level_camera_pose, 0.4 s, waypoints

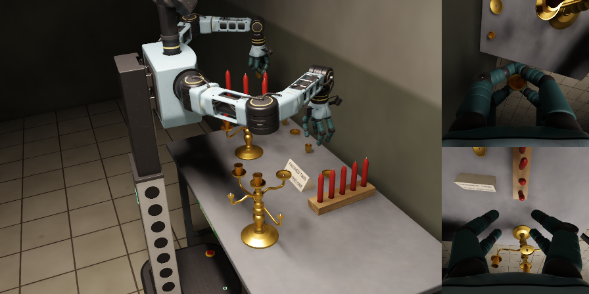R 280 768 1380, -1 100 0, 44 0 -90, 50, tips 19 -33 131, 19 33 131, -19 33 131, -19 -33 131. L 130 767 2037, 1 100 0, -80 1 -60, 0, tips 20 2 129, 19 -4 130, -19 -5 130, -19 9 130. Base. Camera 1828, -3 50 87, 100 7 0
R570692595499600500544500410050t500500500i500500500m500500500r500500500 L533692759501600500420501440000t500500500i500500500m500500500r500500500 B500500500

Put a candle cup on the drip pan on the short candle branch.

R570692595500600500544500410051i500501500 L529662738500600499435500424000t498491496i500516491m500516491r500483492
